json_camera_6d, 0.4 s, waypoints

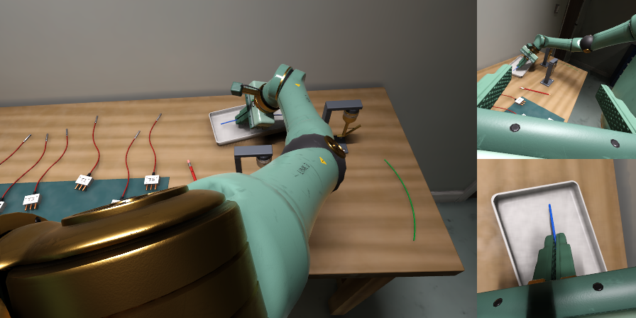R 5 -110 827, -49 24 84, -14 -97 20, 2. L -482 24 388, 93 -29 23, 37 71 -61, 110. Base. Camera 1457, -6 -59 -81
{"right": {"position": [0.005, -0.110, 0.827], "rotation": [-0.863, 0.016, -0.505, -0.136, -0.970, 0.203], "gripper": 0.002}, "left": {"position": [-0.482, 0.024, 0.388], "rotation": [-0.016, -0.646, -0.763, 0.366, 0.707, -0.606], "gripper": 0.110}, "base": [0.000, 0.000, 0.000]}

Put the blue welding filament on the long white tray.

{"right": {"position": [0.006, -0.109, 0.830], "rotation": [-0.863, 0.015, -0.505, -0.136, -0.970, 0.203], "gripper": 0.025}, "left": {"position": [-0.482, 0.024, 0.388], "rotation": [-0.016, -0.646, -0.763, 0.366, 0.707, -0.606], "gripper": 0.110}, "base": [0.000, 0.000, 0.000]}
